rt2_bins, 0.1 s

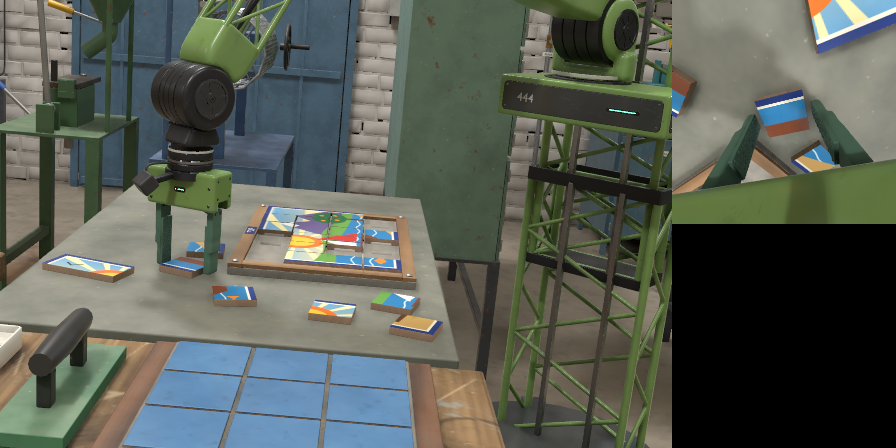R 998 -119 -2, -1 0 -100, 27 -96 0, 68. Base. Camera 1869 878 391, -75 -62 -24, -65 75 8

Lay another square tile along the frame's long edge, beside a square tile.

0 128 128 128 128 127 128 88 128 128 128
